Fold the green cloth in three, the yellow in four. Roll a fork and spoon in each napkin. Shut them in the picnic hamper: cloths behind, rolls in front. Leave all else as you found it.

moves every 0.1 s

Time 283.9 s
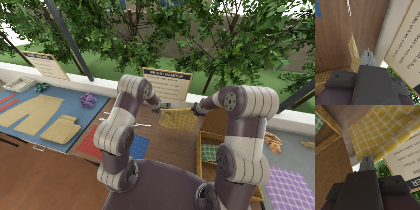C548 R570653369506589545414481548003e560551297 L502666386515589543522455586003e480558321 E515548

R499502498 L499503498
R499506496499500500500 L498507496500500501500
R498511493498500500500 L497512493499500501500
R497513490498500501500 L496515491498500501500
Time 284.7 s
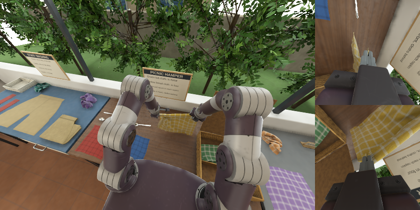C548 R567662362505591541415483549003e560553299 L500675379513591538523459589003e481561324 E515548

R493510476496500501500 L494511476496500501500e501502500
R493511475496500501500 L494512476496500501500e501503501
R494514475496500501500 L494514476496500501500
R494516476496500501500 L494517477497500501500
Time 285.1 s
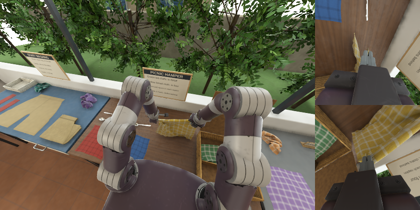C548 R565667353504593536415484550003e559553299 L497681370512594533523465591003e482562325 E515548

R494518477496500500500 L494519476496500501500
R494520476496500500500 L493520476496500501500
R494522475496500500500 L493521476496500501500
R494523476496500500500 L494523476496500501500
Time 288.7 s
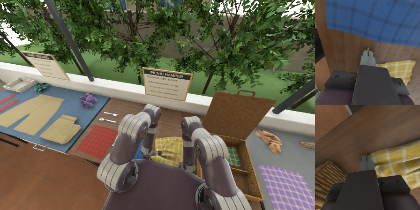C548 R548736289500600501415500553003e543617320 L482735315500600500526500597003e492611334 E515548

hold
R502500498500500500517
R502500498
R503500498500500500505
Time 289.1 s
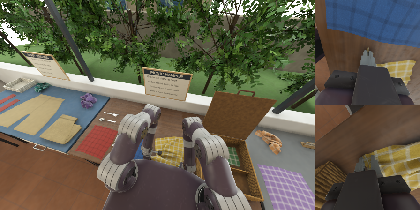C548 R549737289500600501415500553027e545618320 L482735315500600500526500597003e492611334 E515548

R505499497
R507499496
R510499494
R512499492
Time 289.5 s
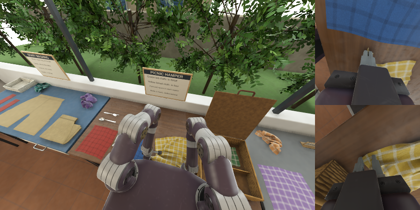C548 R552736287500600501415500553027e550619320 L482735315500600500526500597003e492611334 E515548

R510498493
R505495496 L500499499499500498500
R501485501 L500499499499500495500
R497475505 L499498499498500493500
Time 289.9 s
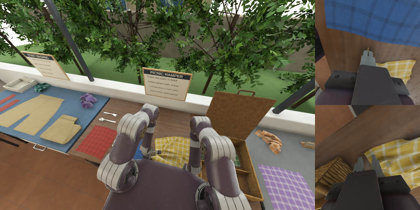C548 R554732286500600501415500553027e554617320 L482735315505600499526500597003e489611336 E515548

R495469509 L499498499498500493500
R493470511500501500495 L499498500498500493500
R491478514501504501500 L499498499498500493500
R488486519503506502500 L499498499498500492500
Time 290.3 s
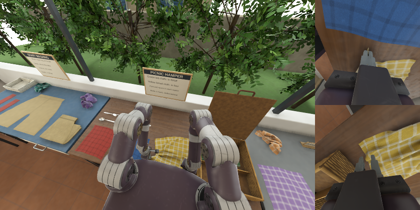C548 R551722292500600502417499556022e551603320 L482734315515599496526500597003e481612339 E515548

R482490526505508503500 L499498499498500492500
R477492532505509503495 L499498499498500493500
R473493537505510503500 L499498500498500493500
R471494539505510503500 L499499499498500493500
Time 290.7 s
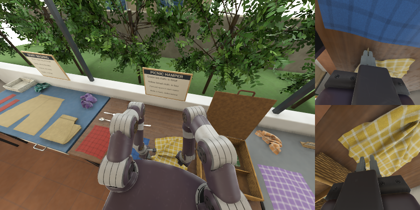C548 R542719306497600509425491566017e541596319 L482734315526596494526500597003e471612341 E515548

R469494541505510503500 L500499499498500493500
R469495540505510503495 L501499499498500493500
R470497537505509503500 L501498499498500494500
R471499534505508504500 L500498499499500495500
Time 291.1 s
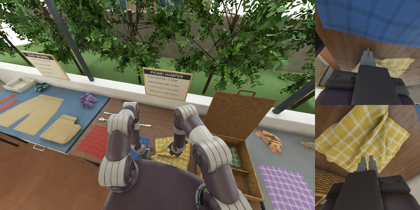C548 R529717322495598517436484575012e531592317 L483734315535593491526500597003e463614343 E515548

R470502533504508505500
R468505533504508506496
R467507533504508506500
R467509532504507505500
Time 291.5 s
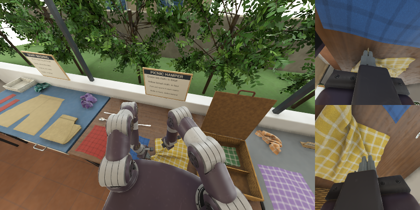C548 R515720337490597522446476581006e525595316 L482733314536593491526499597003e461614343 E515548

R469512529504507505500
R472513527504507506500
R477513522504507506500
R483512517504507505494
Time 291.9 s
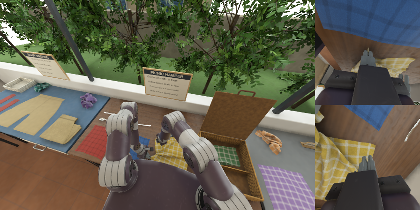C548 R504726348486595528457468585001e520603316 L482734314536593491526499597003e461614343 E515548

R489513511503505503500
R494513508502502502500
R497513504
R499512502
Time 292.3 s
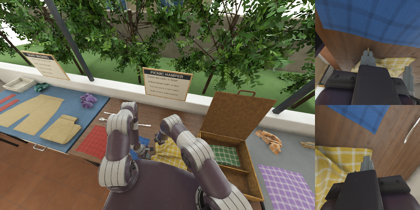C548 R501732351485594531460466585000e519611316 L482734314536593491526499597003e461614343 E515548

R500507500
hold
hold
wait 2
L502499499
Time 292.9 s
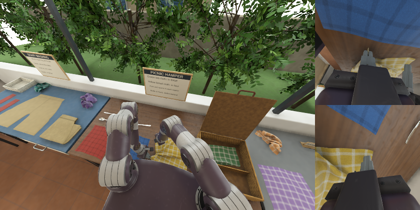C548 R501733352485594531460466585000e519613316 L482734314536593491526499597003e461614343 E515548

hold
hold
hold
hold
R500501499
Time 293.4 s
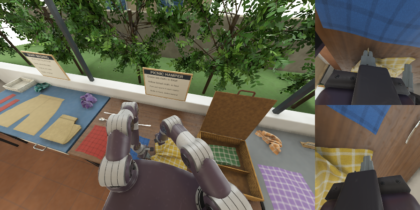C548 R501733352485594531460466585000e519613316 L483733314536593491526499597003e462614343 E515548

R499504499 L501500499
R499507498
R499509497
R498508497
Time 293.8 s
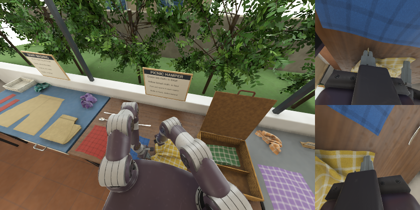C548 R501737351485594531460466585000e518616316 L483734314536593491526499597003e462614343 E515548

R499506498
R500502498
hold
hold
R501502500 L500499499
